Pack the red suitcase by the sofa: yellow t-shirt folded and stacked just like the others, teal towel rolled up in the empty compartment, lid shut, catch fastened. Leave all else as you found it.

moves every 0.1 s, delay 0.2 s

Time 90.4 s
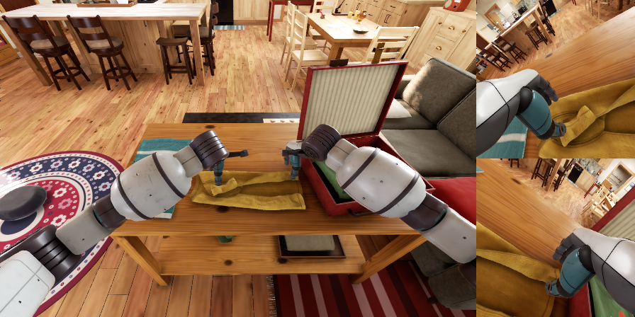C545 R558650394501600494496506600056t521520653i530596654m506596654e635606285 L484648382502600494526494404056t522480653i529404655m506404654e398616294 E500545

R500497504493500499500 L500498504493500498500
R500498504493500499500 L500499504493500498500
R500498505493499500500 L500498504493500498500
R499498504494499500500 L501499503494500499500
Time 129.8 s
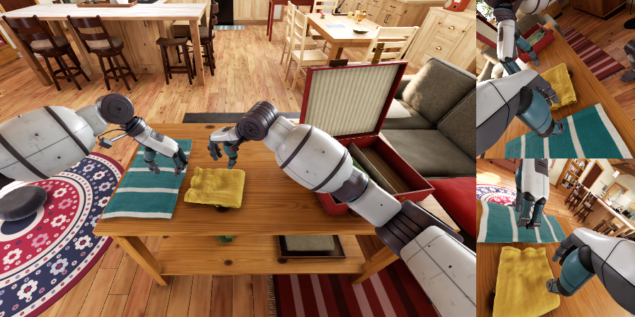C545 R492631384496600502428496569045t521525653i530590655m506591655e604610306 L444632373488599499401488492045t521475653i530410655m506410655e358577284 E500545

R516500492497519498500e505503494 L506498512500496499500
R515501492498519500500 L508499512499496498500
R514501492498519501500 L509498513498496498500
R515500493498519501500 L509499514498496499500
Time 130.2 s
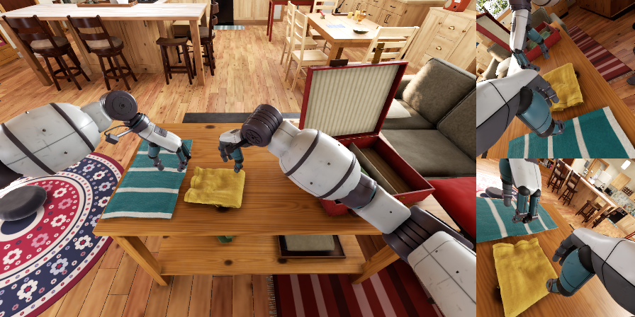C545 R500630381499600499448500585045t521525653i530590655m506591655e608611304 L446631377490599498401490487045t521475653i530410655m506410655e360577287 E500545

R514499493498519500500 L510498515498497499500
R512500492498518500500 L511500515498496499500
R510500492498518501500 L512499516498496499500
R510501492497519501500 L512499516498496499500
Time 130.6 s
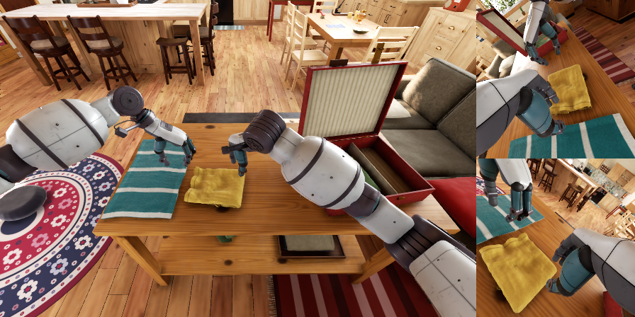C545 R506630378497600497475502597045t521525653i530590655m506591655e608616299 L451631383493600493402491482045t521475653i530410655m506410655e366579293 E500545

R509500492497519501500 L513499517498496499500
R507500493498519500500e492505500 L513499517498496499500
R505500493498517500500 L513500517498497499500
R503500494498514500500 L511500514499497499500
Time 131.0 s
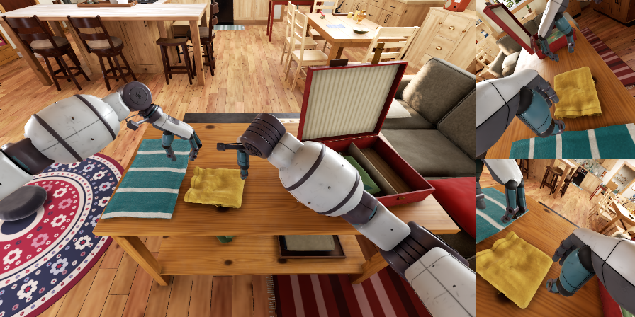C545 R510630374493600495502505600045t521525653i530590655m506591655e606619297 L456630390494599490403492476045t521475653i530410655m506410655e372580299 E500545

R501501496499510500500 L509500510
R501500497499507500500 L505500507500499499500
hold
L501500501500499500500
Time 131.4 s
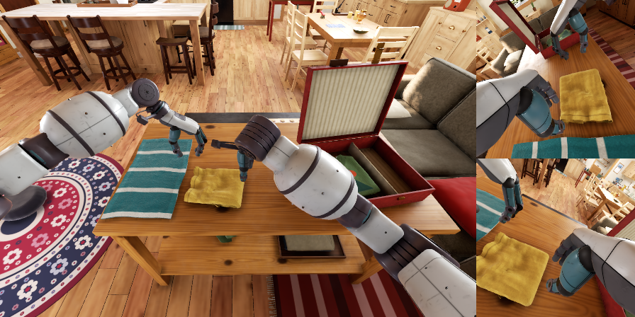C545 R510630372492599494517507598045t521525653i530590655m506591655e603621297 L460630394496599488404493474045t521475653i530410655m506410655e376580303 E500545

R499500501500500499500
hold
R500500500
B500501499
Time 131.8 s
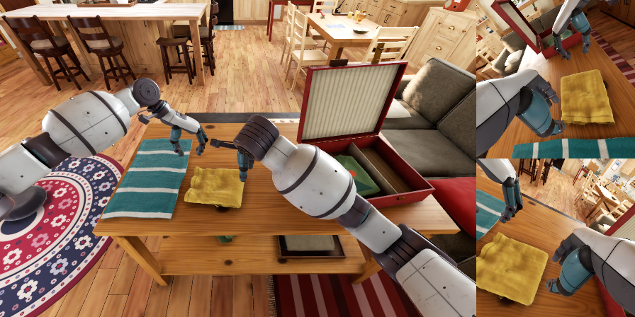C545 R510630372492600494518507598045t521525653i530590655m506591655e602621298 L460630395496599488404493473045t521475653i530410655m506410655e376580303 E500545

B498504495
B496510488
B493516481
B491521474
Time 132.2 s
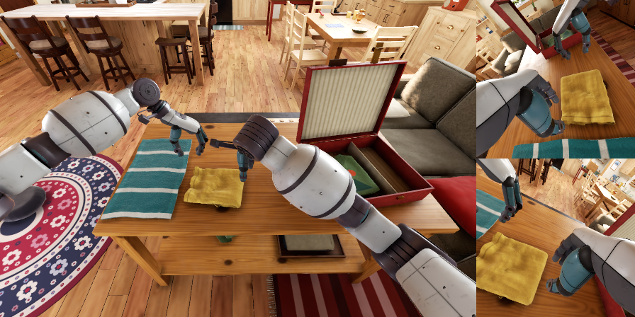C545 R510630372492600494518507598045t521525653i530590655m506591655e602621298 L460630395496599488404493473045t521475653i530410655m506410655e376580302 E500545

B490525469
B489530464
B487533460
B486536456
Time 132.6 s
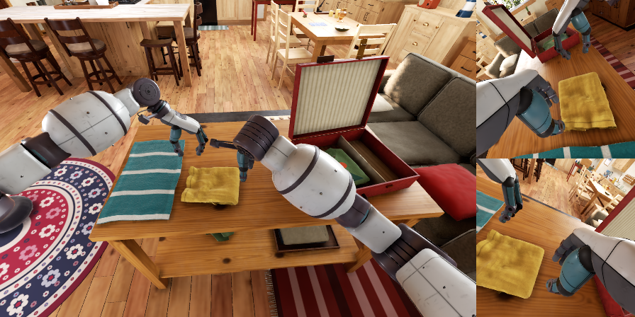C545 R511630372492600494518507598045t521525653i530590655m506591655e602621298 L460630395496599488404493473045t521475653i530410655m506410655e376580303 E500545

B485539453
B485541451
B484541450
B484541450
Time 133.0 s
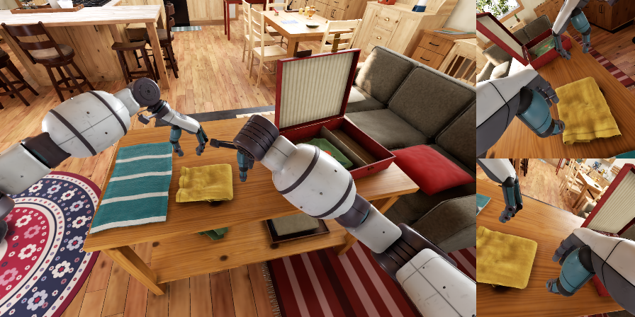C545 R511630372492600494518507598045t521525653i530590655m506591655e602621297 L460630395496599488404493473045t521475653i530410655m506410655e376580303 E500545

B485540451
B486538453
B486536456
L500501501 B487533459
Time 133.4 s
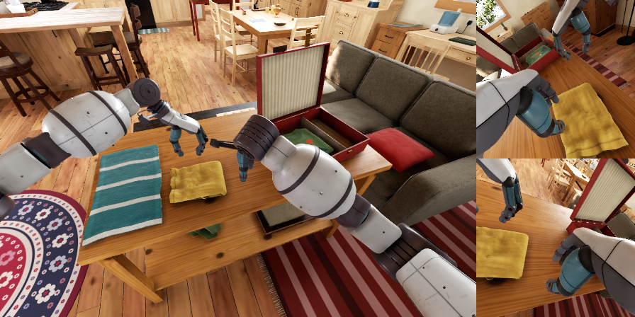C545 R511630372492600494518507598045t521525653i530590655m506591655e603621298 L460630395496599488404493473045t521475653i530410655m506410655e376580303 E500545

B488530464
R500500500 B490525469
B492520475
B494515481
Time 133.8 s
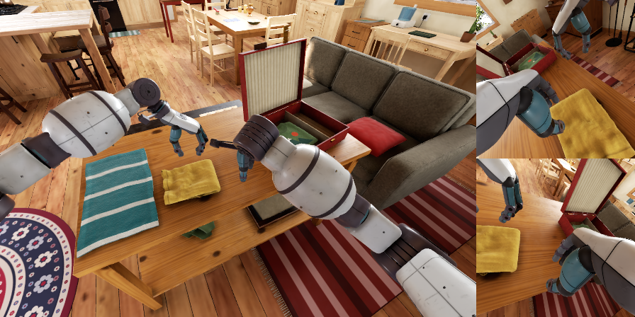C545 R511630372492600494518507598045t521525653i530590655m506591655e603621298 L460630395496599488404493473045t521475653i530410655m506410655e376580303 E500545

B496510488
B498505494
hold
hold
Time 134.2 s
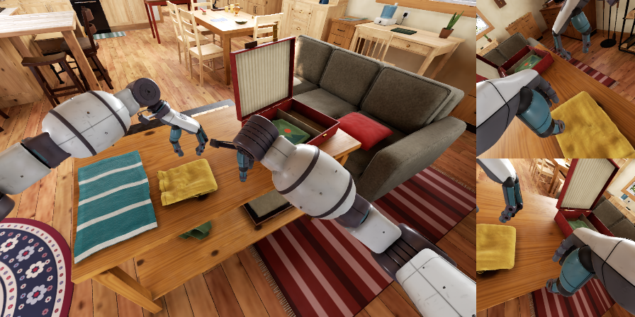C545 R511630372492600494518507598045t521525653i530590655m506591655e603621297 L460630395496599488404493473045t521475653i530410655m506410655e376580303 E500545

R496500501500502500500 L501500502
R490500501500503500500 L501501505
R481501501500506500500 L502502508
R477503502500508500500 L502503510500499500500
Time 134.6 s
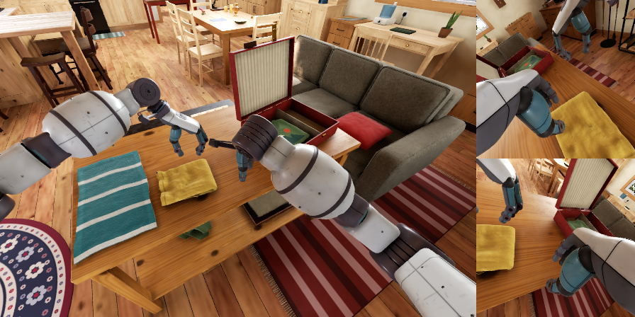C545 R509630372492600494520507598045t521525653i530590655m506591655e602621298 L460630395496599488404493473045t521475653i530410655m506410655e376580303 E500545

R472505503501510501500 L504505512
R471507504501511501500 L505507513500499500500
R470509504501512501500e465505508 L506510513500499500500
R471510506501512500500 L506512513
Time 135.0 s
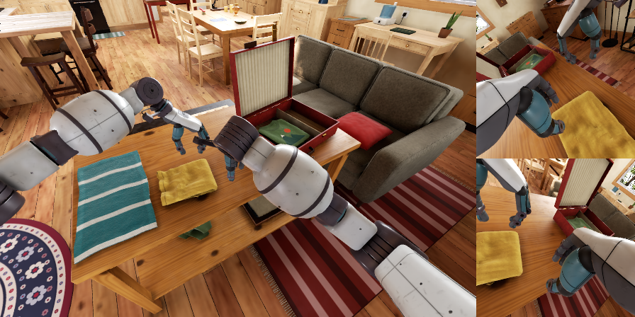C545 R500631373490599496531507595045t521525653i530590655m506591655e592623300 L461632399496599488404493472045t521475653i530410655m506410655e379581306 E500545

R473513507501512500500 L507515512500498500500
R474516507502512501500 L507517511
R477520507504511500500 L507520510
R480522507504509500500 L507521509501499499500
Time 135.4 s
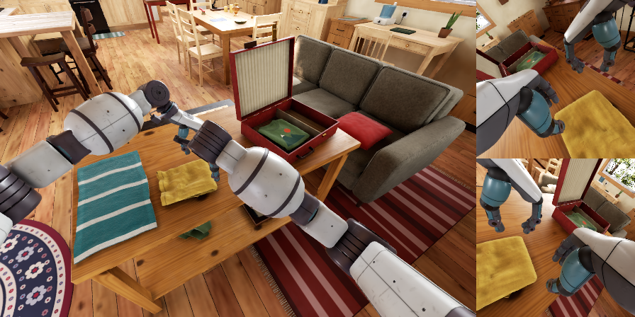C545 R488637376489599499548506587045t521525653i530590655m506591655e575626303 L464638405497599487405493470045t521475653i530410655m506410655e386583309 E500545

R485522507504507500500 L506521507
R489519506503506500500e489504497 L505518506
R492514504503505500500e493502498 L504514504
R496510503 L503509503
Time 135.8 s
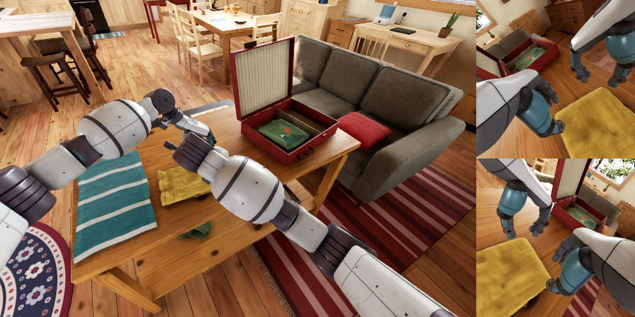C545 R481645379489599505557502582045t521525653i530590655m506591655e567628301 L467646408498599487405494469045t521475653i530410655m506410655e390587311 E500545

R498506501501501500500 L502505501
L500501500500499500500
hold
hold
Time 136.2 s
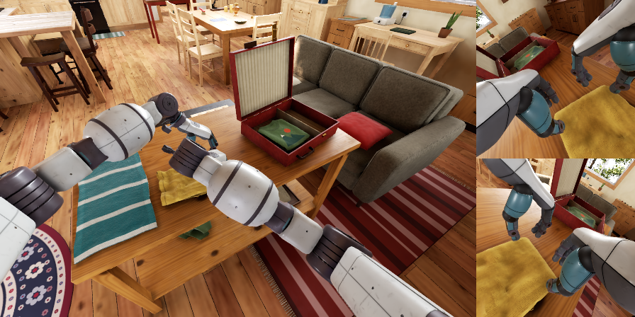C545 R480648380490599507560501580045t521525653i530590655m506591655e566629301 L468649409498599488405494469045t521475653i530410655m506410655e392588311 E500545

hold
R500502501500501501500 L501502500
R499503502 L501504500500500501500
R499506502499502501500 L501507499499500502500
R499508503499502502500 L501508499
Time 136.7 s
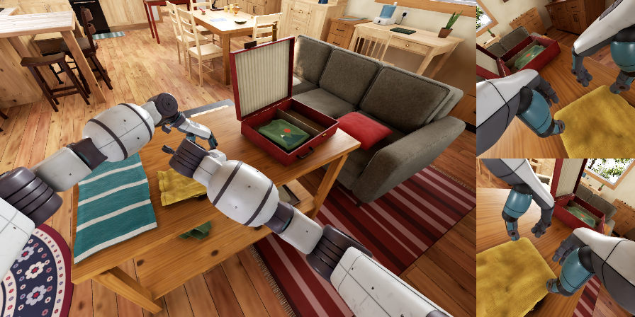C545 R480648380489599507560501580045t521525653i530590655m506591655e565629300 L467649409498599488405494468045t521475653i530410655m506410655e392588311 E500545

R500510503499502503500 L501509499499500502500e503498503
R500511503499502503500 L501511499499500502500
R500511502499502502500 L501511500499500502500
R500512501499502501500 L501512500499500502500
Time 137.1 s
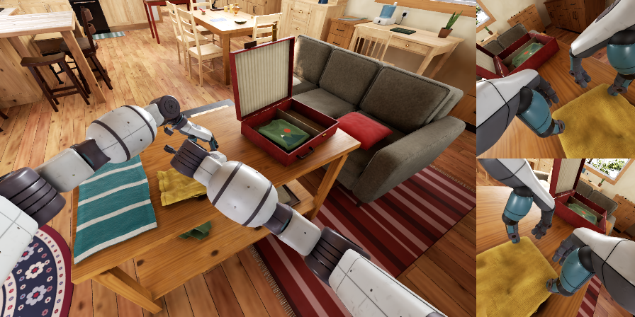C545 R479652381486599506562504578045t521525653i530590655m506591655e564630299 L468653408495599486406491469045t521475653i530410655m506410655e393588312 E500545

R500512501 L500512500
R500511501 L500511500
R500511500 L500511500
R500509500 L500508500
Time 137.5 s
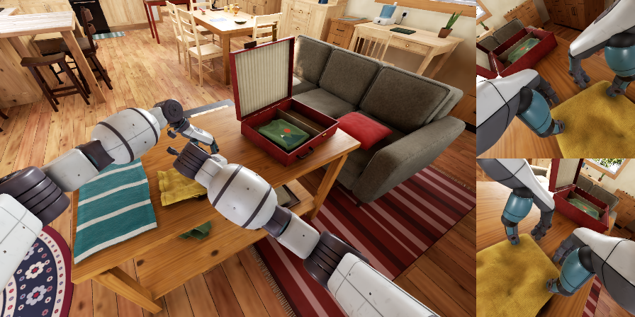C545 R479656382485599505564506577045t521525653i530590655m506591655e564632298 L468656408493599485406488469045t521475653i530410655m506410655e394589313 E500545

R500507500 L500507500
R500505500 L500506500
hold
Lt501500500
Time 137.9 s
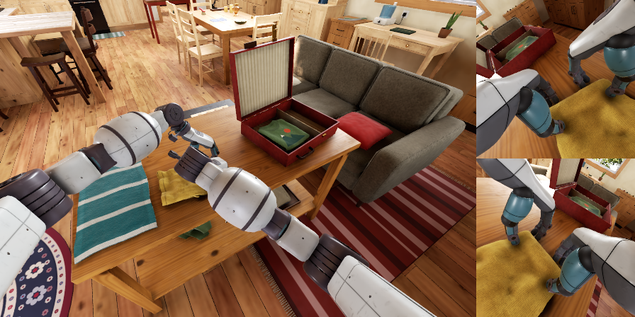C545 R479660382485599505564506577045t521525653i530590655m506591655e564633296 L468660408493599485406488469045t521475653i530410655m506410655e396591312 E500545

R500502500500500500500
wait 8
Lt500499499
Rt500502500i500497500m500497500 Lt500497500i500504500m500503500
Rt500505500i500494500m500495500 L499501500t500495500i500506500m500505500
R500501500m500495500 Li500507500m500505500
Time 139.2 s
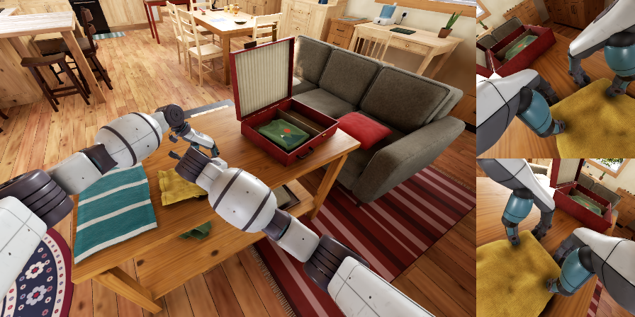C545 R479660382484599505564506577044t521526653i530590655m506591655e564633296 L468661408493599485406488469044t522474653i530410655m506410655e396591313 E500545

Ri500494500m500495500 Lt500495500i500507500m500505500
Rt500504500i500494500m500495500 Lt500495500i500507500m500505500
Rt500504500i500494500m500495500 Li500507500m500505500
Rt500505500i500494500m500495500 Lt500495500i500507500m500505500
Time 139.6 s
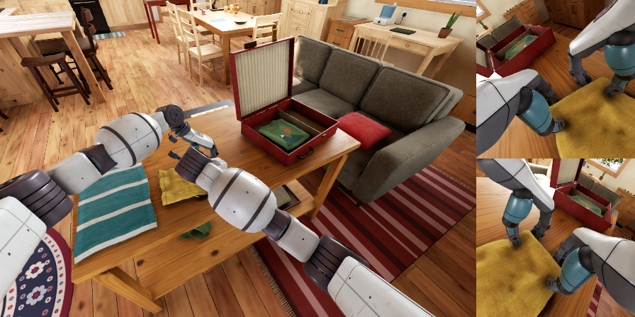C545 R479660382484599505564506577035t522528653i530583655m506584655e564633296 L468661408493599485406488469033t522471653i530418655m506416655e396591312 E500545

Rt500505500i500494500m500495500 Lt500494500i500507500m500505500
Rt499506500i500493500m500495500 Lt500494500i500507500m500505500
Rt499506500i500493500m500495500 Lt500493499i500508499m500505500
Rt499507500i500493500m500495500 Lt500492499i500508499m500505500
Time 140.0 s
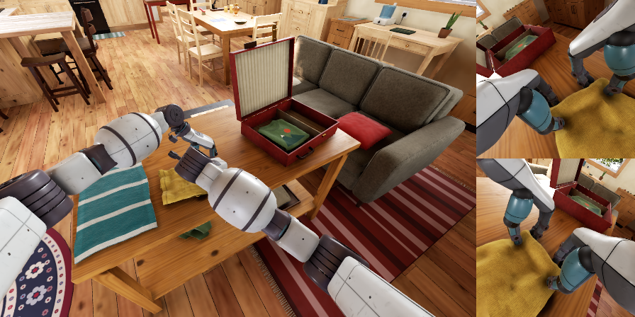C545 R479660382484599505564506577026t522531654i530577655m506578655e564633296 L468661408493599485406488469023t522467654i530426655m506422655e396591313 E500545

Rt500508499i500492499m500495500 Li500508499m500505500
Rt500502499i500491499m500495500 Lt500498500i500507500m500506500
Ri500491499m500494500 Li500508499m500506500
Ri500492499m500494500 Li500502499m500506499
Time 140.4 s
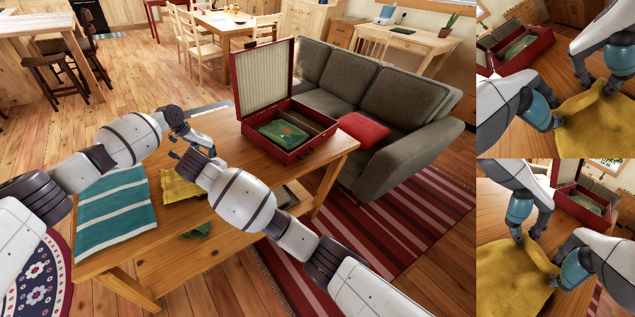C545 R479659382484599505564506577015t522535654i530570656m506572655e564633297 L468661408493599485406488469014t522464654i530432656m506427655e396591313 E500545

Ri500493498m500494499 Li500501499m500507499
Rm500494500 Li500500499m500506499
Rm500494500 Lm500506500
Rt500506499i500496499m500499499 Lt500490498i500505498m500501499
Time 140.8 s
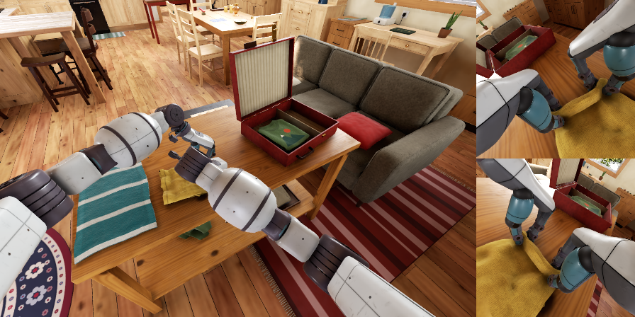C545 R479659382484599505564506577011t522533653i530563655m506566655e564633296 L468661408493599485406488469011t522466654i530437655m505434655e396591313 E500545

Rt501520495i499487495m500496496 Lt501476494i499513495m501505497
Rt502532490i498479491m500492495 Lt502464488i499520491m501509494
Rt503537486i498475488m501490494 Lt504459484i498522489m501511494
Rm501490495
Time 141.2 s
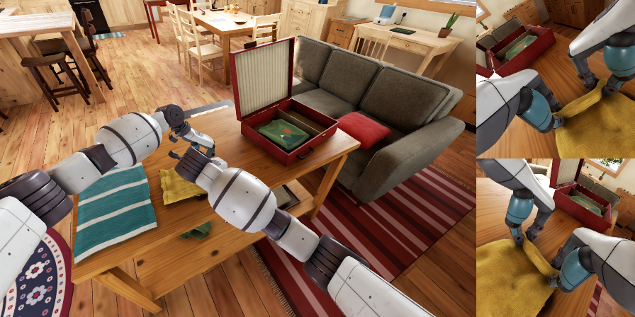C545 R479659382484599505564506577005t522537653i530562655m506563653e564633296 L468661408493599485406488469006t522464654i530440654m506436654e396591313 E500545

Rt503536486m501490495
R500502499 L499502501t503462485m501510495
Rt503536486m501489495 Lm501511495
L498502500t503461485
